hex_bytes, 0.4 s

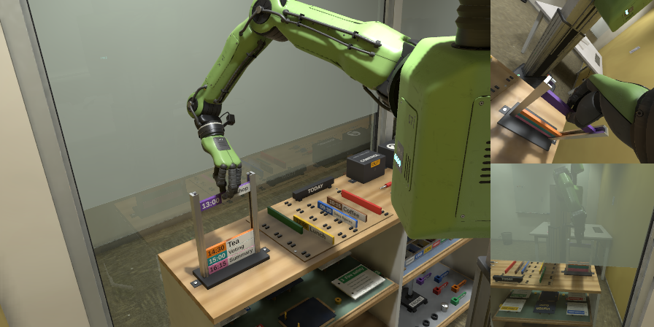R -82 480 907, -15 98 -13, 57 -2 -82, 3, tips 15 38 123, 24 56 125, 6 56 125, -10 39 58. Base. Camera 698, -3 41 91, 100 7 0

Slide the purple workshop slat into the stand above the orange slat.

8767F8A05800800800FFF800800800800800800800800800800800800800800800
